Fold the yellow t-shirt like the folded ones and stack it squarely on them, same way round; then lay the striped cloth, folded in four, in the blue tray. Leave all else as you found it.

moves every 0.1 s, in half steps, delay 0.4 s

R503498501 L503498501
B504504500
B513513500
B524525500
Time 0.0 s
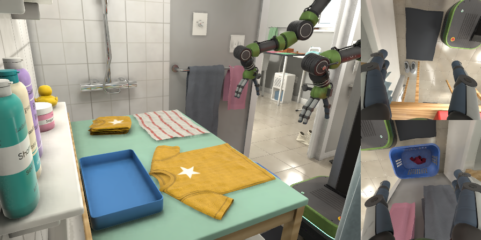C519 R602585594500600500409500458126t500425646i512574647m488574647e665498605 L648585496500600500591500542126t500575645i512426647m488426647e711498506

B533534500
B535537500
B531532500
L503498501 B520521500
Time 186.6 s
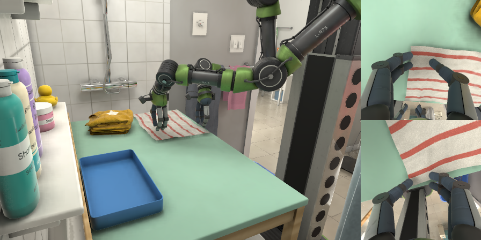C519 R531600512498600499477500597033t500475645i512524647m488524647e613552545 L483597491497600499454500589033t500526646i512475647m488476646e577533455

hold
hold
hold
hold
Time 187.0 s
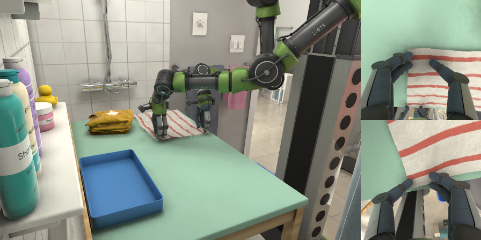C519 R532604511500600500472500596033t500475645i512524647m488524647e612553545 L484604491500600500458500591033t500526646i512475647m488476646e574530455

hold
hold
R502500499
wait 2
R502500499 L503500501
L503502501
R502502499 L503504501
R502504499 L502506499
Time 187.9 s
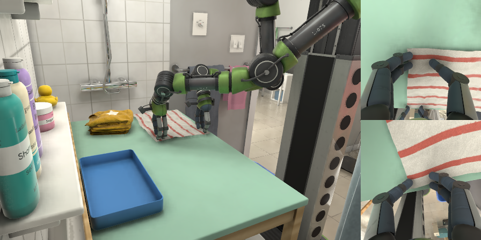C519 R532605511500600500472500596033t500475645i512524647m488524647e611553545 L484604491500600500458500591033t500526646i512475647m488476646e574530455

R502504499 L502506499
R502504499 L502506499
R502504499 L502506499
R502504499 L504508498
R502504499
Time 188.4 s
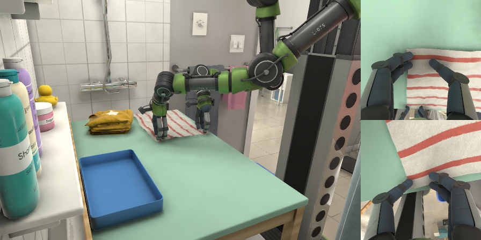C519 R532605511500600500472500596033t500475645i512524647m488524647e611553545 L484605491500600500459500591033t500526646i512475647m488476646e573530455

R503506501 L504506498
L504504498m500499501
R503504501
L504506498
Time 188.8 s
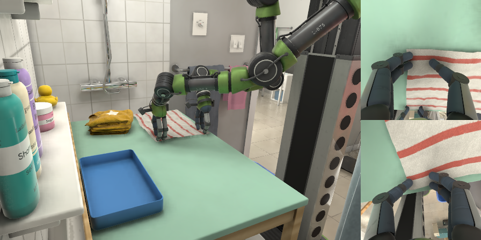C519 R532606511500600500471500596033t500475645i512524647m488524647e611553545 L484606491500600500458500591033t500526646i512476646m488476646e573529456

hold
Rt500499501
hold
Li500499501
hold
Lm500498501
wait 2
Rt500505500i500495500m500495500 Lt500495500i500505500m500504500
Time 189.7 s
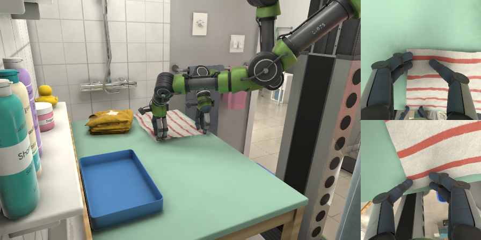C519 R532606511500600500471500596033t500475645i512524646m488524646e611553545 L484606491500600500458500591033t500526646i512476647m488476647e573529456

Lm500505500
L504504498t500495500
Rt500505500i500495500m500495500 Lt500495500i500505500m500505500
R503502501t500505500i500495500m500495500 L504506500t500495500i500504500m500504500
R503504501 Lt500495500i500504500m500504500
Rt500505500i500495500m500495500 Lt500495500i500504500m500504500
Rt500505500i500495500m500495500 Lt500495500i500504500m500504500
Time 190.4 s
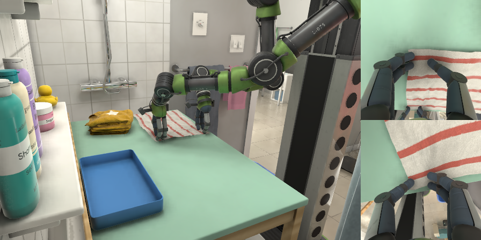C519 R532606511500600500471500596024t500479645i512520646m488520646e611553545 L484606491500600500458500591024t500521646i512480646m488480646e573529456

Lt500495500i500504500m500504500
Rt500504500i500495500m500495500 Lt500495500i500504500m500504500
Rt500504500i500495500m500496500 Lt500495500i500504500m500504500
Rt500504500m500495500 Lt500495500i500504500m500504500
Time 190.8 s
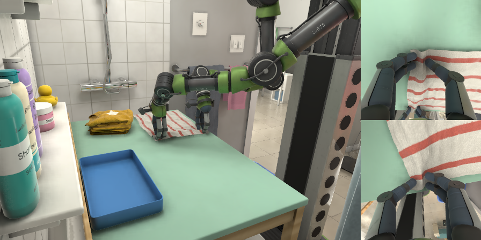C519 R532606511500600500471500596014t500484645i512515646m488515646e611553545 L484606491500600500458499591014t500516645i512484646m488484646e573529456

Rt500499500i500495500m500495500 Lt500495500i500504500m500504500
Rt500499500i500495500m500495500 Lt500496500i500504500m500504500
R503504501i500495500m500494500 Lt500496500i500504500m500504500
Ri500495500m500494500 Lt500496500i500504500m500504500
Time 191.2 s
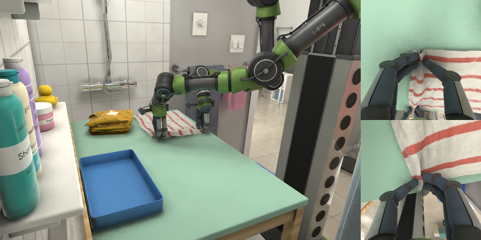C519 R532606511500600500471500596007t500487645i512511647m488511647e611553545 L484606491500600501458499591004t500510645i512489646m488488646e573529456

Ri500495500m500499499 Lt500499500i500505500m500505500
Ri500494500 Li500506500m500501500
R504504498t500513495i500491496m500489495 L504506498t500500499
Rt500524488i500483491m500480491 L504506498t500498499i500502499m500502499
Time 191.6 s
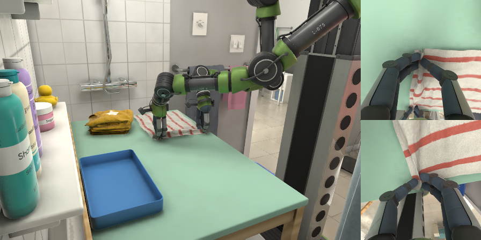C519 R532606512500600500472500596004t500485646i512506647m488507648e611553545 L484606491500600500458499591000t500506646i512492647m488490647e573529456

Rt500531481i500478485m500474486 Lt500486493i500510495m500511495
L504504498t500475486i500518490m500520491
Ri500479487 Lt500468479i500525486m500526486
R504504500t500528483
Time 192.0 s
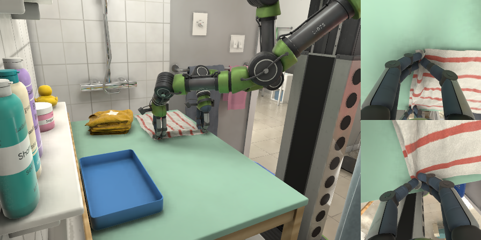C519 R532606511500600500472500596000t500488645i512502646m488504646e611553545 L484606491500600500458500591000t500508646i512494647m488491647e573529456

L504504498i500525486
hold
hold
hold
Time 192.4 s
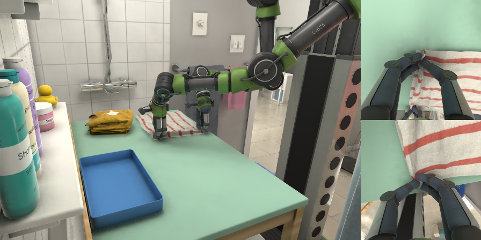C519 R531606511500600500472500596000t500489644i512501645m488503645e611553545 L484606491500600500458500591000t500505645i512494647m488494646e573529456

hold
L504506498
hold
hold
R504506500 L504504498
hold
R504504500
hold
hold
hold
L504506498
hold
hold
L504504498
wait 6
R506494499500498500500 L502496495
R507486496500496500500 L503486492
R507478492 L503478487
R508472489500494500500 L503472485t500471480
R511474486 L504472482
R512476483500494500500 L505474479
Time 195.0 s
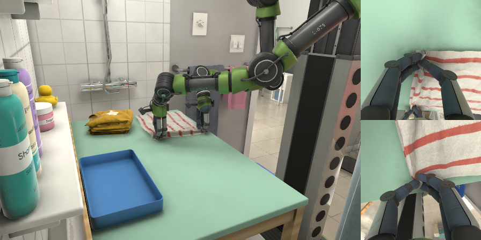C519 R532605511500600500471500596000t500490644i512501645m488503645e611553545 L484606491500600500459500591000t500505645i512494647m488494646e573530455

R512482480 L503480476
R512486476 L504484473
R515488472 L504486469
R517490467499498498500 L509488464
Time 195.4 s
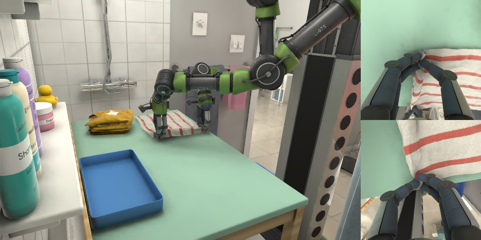C519 R532602509499600500469500595000t500490644i512501645m488503645e611553546 L485602489500600500459500591000t500505645i512494647m488494646e575532454

R519490463500496500500 L510488459498498501500
R521492458 L513490455
R521492453 L513490451
R524494450499498498500 L515490445500500500500
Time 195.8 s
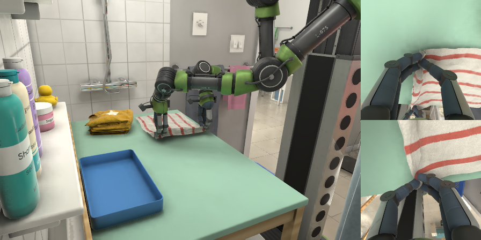C519 R533600505500600500467500595000t500490644i512501645m488503645e610553547 L485600485500600500459500591000t500505645i512494647m488494646e577534452

R526494444499498498500 L518492442
R527496442 L518492439
R528496436 L520494434
R528498432499498498500 L521492431
